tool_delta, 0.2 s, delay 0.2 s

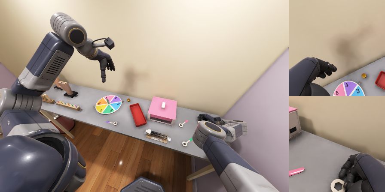R 415 657 394, -49 87 7, 13 0 99, 24, tips 17 20 106, 17 74 107, 6 44 75, -10 41 66, -22 39 60. L -187 259 447, 0 100 0, -14 0 -99, 96, tips 15 12 123, 21 -106 124, 4 -106 125, -13 -107 122, -28 -104 102. Base. Camera 654, 0 68 73, 100 0 0

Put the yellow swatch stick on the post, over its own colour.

R500500500500500500491t500506500i500491500r500500499l501500500 L500500500500500500500 B500500500
